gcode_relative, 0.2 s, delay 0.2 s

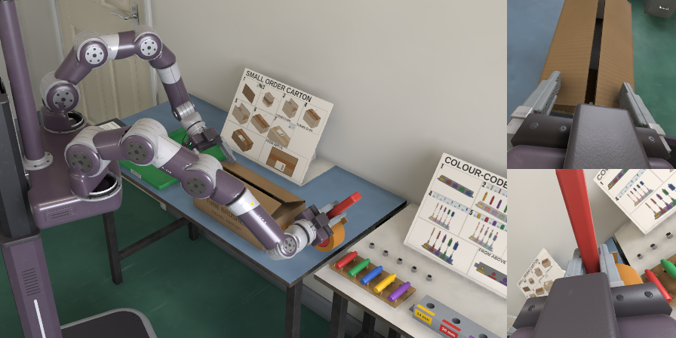R 654 -441 959, 94 33 -1, 26 -75 -61, 26. L 495 4 895, 25 -76 -60, -95 -31 0, 94. Base. Camera -179 -1632 2014, 37 76 -54, 90 -43 0

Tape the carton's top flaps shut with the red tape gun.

T1 G91 G1 X-4.2 Y13.2 Z-4.8 A0.0 B0.0 C0.0 S0.0
T2 G91 G1 X-0.2 Y0.1 Z-6.0
